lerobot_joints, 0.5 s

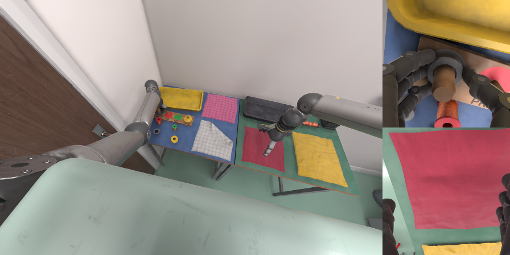R joints 88 51 -115 95 -64 -3 136, 513 -326 124, 0 1 -100, 100 -4 0, 126, tips 0 -75 145, 23 74 147, 0 74 147, -23 74 147. L joints 38 6 9 47 22 -83 70, 654 377 34, 2 3 -100, 21 -98 -3, 43, tips 0 29 145, 23 -22 146, 0 -32 147, -23 -20 145. Torso joints 865. Base. Camera 123 14 777, 51 11 -85, 22 -98 0
{"right_j1.pos": 88.3, "right_j2.pos": 51.0, "right_j3.pos": -114.6, "right_j4.pos": 95.1, "right_j5.pos": -63.8, "right_j6.pos": -3.3, "right_j7.pos": 136.0, "right_grip.pos": 100, "right_thumb_x.pos": 0.0, "right_thumb_y.pos": -75.3, "right_thumb_z.pos": 145.1, "right_index_x.pos": 23.0, "right_index_y.pos": 73.6, "right_index_z.pos": 146.7, "right_middle_x.pos": 0.0, "right_middle_y.pos": 73.6, "right_middle_z.pos": 146.7, "right_ring_x.pos": -23.0, "right_ring_y.pos": 73.6, "right_ring_z.pos": 146.7, "left_j1.pos": 38.3, "left_j2.pos": 6.0, "left_j3.pos": 8.9, "left_j4.pos": 46.7, "left_j5.pos": 21.8, "left_j6.pos": -83.4, "left_j7.pos": 69.6, "left_grip.pos": 34, "left_thumb_x.pos": 0.0, "left_thumb_y.pos": 29.4, "left_thumb_z.pos": 145.1, "left_index_x.pos": 23.0, "left_index_y.pos": -22.2, "left_index_z.pos": 146.1, "left_middle_x.pos": 0.0, "left_middle_y.pos": -31.7, "left_middle_z.pos": 147.5, "left_ring_x.pos": -23.0, "left_ring_y.pos": -20.0, "left_ring_z.pos": 145.5, "t1.pos": 865.4, "forward.pos": 0.0, "left.pos": 0.0, "turn_left.pos": 0.0}

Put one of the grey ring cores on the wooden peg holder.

{"right_j1.pos": 88.3, "right_j2.pos": 51.0, "right_j3.pos": -114.6, "right_j4.pos": 95.2, "right_j5.pos": -63.8, "right_j6.pos": -3.3, "right_j7.pos": 136.1, "right_grip.pos": 100, "right_thumb_x.pos": 0.0, "right_thumb_y.pos": -75.3, "right_thumb_z.pos": 145.1, "right_index_x.pos": 23.0, "right_index_y.pos": 73.6, "right_index_z.pos": 146.8, "right_middle_x.pos": 0.0, "right_middle_y.pos": 73.6, "right_middle_z.pos": 146.8, "right_ring_x.pos": -23.0, "right_ring_y.pos": 73.6, "right_ring_z.pos": 146.8, "left_j1.pos": 35.1, "left_j2.pos": 7.3, "left_j3.pos": 5.3, "left_j4.pos": 58.4, "left_j5.pos": 24.9, "left_j6.pos": -92.8, "left_j7.pos": 68.1, "left_grip.pos": 53, "left_thumb_x.pos": 0.0, "left_thumb_y.pos": 43.6, "left_thumb_z.pos": 144.6, "left_index_x.pos": 23.0, "left_index_y.pos": -40.2, "left_index_z.pos": 146.2, "left_middle_x.pos": 0.0, "left_middle_y.pos": -43.7, "left_middle_z.pos": 146.4, "left_ring_x.pos": -23.0, "left_ring_y.pos": -39.5, "left_ring_z.pos": 146.1, "t1.pos": 865.4, "forward.pos": 0.0, "left.pos": 0.0, "turn_left.pos": 0.0}
